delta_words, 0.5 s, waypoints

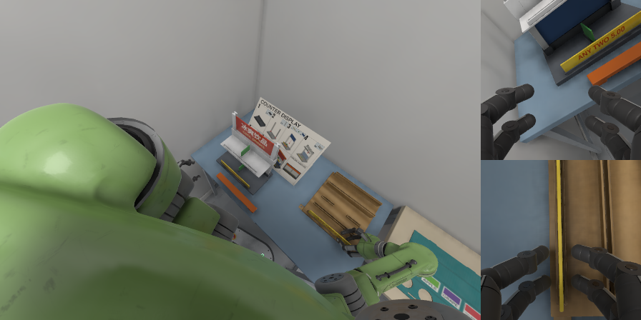R 467 805 41, -26 93 26, 71 1 70, 22, tips 18 -19 146, 18 19 146, -18 19 146, -18 -19 146. L -232 708 339, 62 52 59, 35 49 -80, 57, tips 19 36 146, 18 -36 146, -18 -36 147, -18 36 146. Base. Camera 836, 0 87 49, 100 0 0

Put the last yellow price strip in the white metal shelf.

R right 0 tipaway 0 close 15t500507500i500491500m500493500r500507500 L away 1 tipaway 0 open 1t500500500i500500500m500500500r500500500 B500500500
